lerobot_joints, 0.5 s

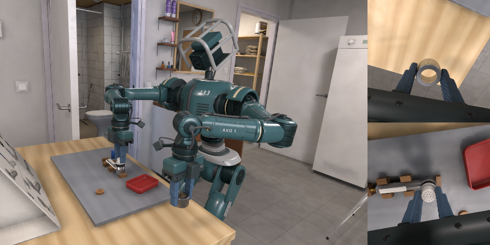R joints 89 18 -90 86 -90 90 -112, 482 -35 84, 0 1 -100, 0 100 1, 25. L joints 87 54 -82 83 88 -96 119, 519 341 106, -1 0 -100, -100 0 1, 43. Torso joints 380. Base. Camera 963 755 467, -70 -67 -24, -70 71 7
{"right_j1.pos": 89.4, "right_j2.pos": 18.2, "right_j3.pos": -89.7, "right_j4.pos": 86.1, "right_j5.pos": -90.2, "right_j6.pos": 89.7, "right_j7.pos": -112.4, "right_grip.pos": 23, "left_j1.pos": 87.1, "left_j2.pos": 53.8, "left_j3.pos": -82.1, "left_j4.pos": 82.9, "left_j5.pos": 87.8, "left_j6.pos": -95.7, "left_j7.pos": 119.0, "left_grip.pos": 40, "t1.pos": 379.8, "forward.pos": 0.0, "left.pos": 0.0, "turn_left.pos": 0.0}

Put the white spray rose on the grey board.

{"right_j1.pos": 91.1, "right_j2.pos": 18.2, "right_j3.pos": -88.5, "right_j4.pos": 86.1, "right_j5.pos": -88.7, "right_j6.pos": 91.5, "right_j7.pos": -112.3, "right_grip.pos": 0, "left_j1.pos": 87.0, "left_j2.pos": 53.7, "left_j3.pos": -82.0, "left_j4.pos": 82.8, "left_j5.pos": 87.8, "left_j6.pos": -95.7, "left_j7.pos": 119.0, "left_grip.pos": 30, "t1.pos": 379.8, "forward.pos": 0.0, "left.pos": -0.1, "turn_left.pos": 0.0}
